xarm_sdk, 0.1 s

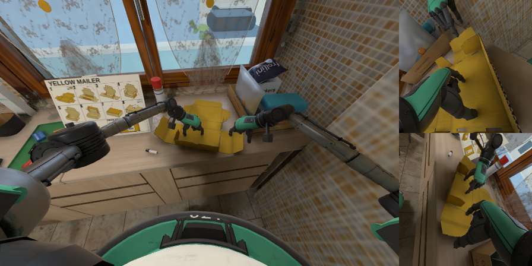R 466 -162 86, 8 -7 -99, 41 91 -3, 49, tips 15 2 127, 15 89 125, 7 43 75, -10 40 66, -21 39 60. L 531 61 16, 2 -1 -100, -12 99 -1, 53, tips 15 1 124, 15 -89 126, 6 -43 73, -10 -41 65, -21 -40 59. Base. Head 3 50. Camera 72 4 579, 64 4 -77, 6 -100 0
right.set_servo_cartesian([465.7, -161.9, 86.1, -178.5, 5.9, 156.1])
right.set_gripper_position(435)
right.move_thumb(15.1, 2.3, 126.7)
right.move_index(15.2, 89.4, 125.4)
right.move_middle(6.5, 43.3, 74.5)
right.move_ring(-9.7, 40.1, 65.9)
right.move_little(-21.2, 38.9, 59.7)
left.set_servo_cartesian([531.5, 61.3, 16.4, -179.2, 1.1, -172.9])
left.set_gripper_position(466)
left.move_thumb(15.1, 1.3, 123.7)
left.move_index(15.1, -89.3, 125.6)
left.move_middle(6.2, -43.2, 73.0)
left.move_ring(-10.0, -40.8, 64.7)
left.move_little(-21.0, -39.6, 58.6)
base.move(0.0, 0.0, 0.0)
head.move(3.4, 50.2)

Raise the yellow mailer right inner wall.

right.set_servo_cartesian([467.3, -178.7, 62.4, -179.3, 5.4, 157.4])
right.set_gripper_position(380)
right.move_thumb(15.1, 4.6, 124.4)
right.move_index(15.2, 80.0, 125.3)
right.move_middle(6.1, 43.4, 73.9)
right.move_ring(-9.8, 40.2, 65.5)
right.move_little(-20.8, 39.1, 59.2)
left.set_servo_cartesian([530.7, 63.7, -1.8, -179.3, 0.7, -173.0])
left.set_gripper_position(440)
left.move_thumb(14.5, -2.1, 124.2)
left.move_index(14.9, -90.4, 126.0)
left.move_middle(6.2, -43.2, 72.2)
left.move_ring(-10.1, -40.8, 64.0)
left.move_little(-20.6, -39.7, 58.6)
base.move(0.1, 0.0, 0.0)
